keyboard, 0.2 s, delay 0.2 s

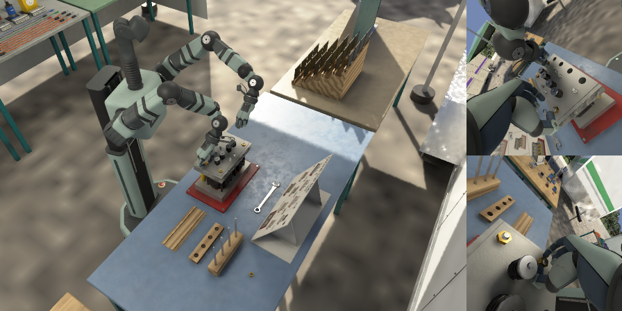R -136 1231 1078, 0 100 0, -75 0 -67, 10, tips 14 23 90, 15 56 91, 6 37 54, -8 35 49. L 24 1148 1238, 0 100 0, 50 0 86, 15, tips 14 -20 91, 14 -58 91, 5 -37 63, -8 -34 55. Base. Camera 1428, -1 74 68, 100 1 0

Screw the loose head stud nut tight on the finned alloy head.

R> q24 middle 0 0 2 ring 0 0 1 L> x1
